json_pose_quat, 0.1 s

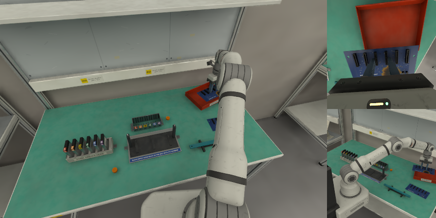R 751 -213 145, -2 1 -100, 48 -88 -2, 35. Base. Camera 4 146 775, 68 -4 -73, -5 -100 0
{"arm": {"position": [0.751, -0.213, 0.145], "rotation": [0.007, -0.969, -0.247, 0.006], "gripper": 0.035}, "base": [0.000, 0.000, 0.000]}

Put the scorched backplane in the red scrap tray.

{"arm": {"position": [0.756, -0.218, 0.096], "rotation": [0.003, -0.969, -0.247, 0.004], "gripper": 0.025}}
